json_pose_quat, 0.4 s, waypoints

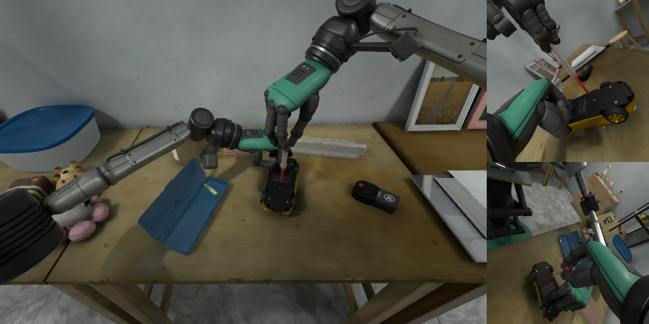R 552 -45 177, -1 2 -100, -52 86 2, 3, tips 15 39 124, 24 56 125, 7 57 125, -10 43 56, -22 42 51. L 614 -48 51, 7 -47 -88, -9 88 -47, 0, tips 21 -44 80, 17 -50 125, 6 -44 74, -10 -40 66, -22 -38 60. Base. Head 5 25. Camera 222 7 418, 74 7 -67, 8 -100 -2
{"right": {"position": [0.552, -0.045, 0.177], "rotation": [0.001, 0.268, -0.963, -0.008], "gripper": 0.003, "thumb": [0.015, 0.039, 0.124], "index": [0.024, 0.056, 0.125], "middle": [0.007, 0.057, 0.125], "ring": [-0.010, 0.043, 0.056], "little": [-0.022, 0.042, 0.051]}, "left": {"position": [0.614, -0.048, 0.051], "rotation": [0.023, -0.050, 0.968, -0.244], "gripper": 0.000, "thumb": [0.021, -0.044, 0.080], "index": [0.017, -0.050, 0.125], "middle": [0.006, -0.044, 0.074], "ring": [-0.010, -0.040, 0.066], "little": [-0.022, -0.038, 0.060]}, "base": [0.000, 0.000, 0.000], "head": [0.081, 0.429]}

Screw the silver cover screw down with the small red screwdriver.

{"right": {"position": [0.552, -0.037, 0.175], "rotation": [0.006, 0.297, -0.955, 0.017], "gripper": 0.000, "thumb": [0.017, 0.050, 0.121], "index": [0.022, 0.049, 0.123], "middle": [0.007, 0.052, 0.123], "ring": [-0.011, 0.042, 0.056], "little": [-0.021, 0.041, 0.052]}, "left": {"position": [0.614, -0.048, 0.050], "rotation": [0.023, -0.049, 0.969, -0.241], "index": [0.017, -0.053, 0.125], "ring": [-0.010, -0.040, 0.067]}, "head": [0.078, 0.429]}
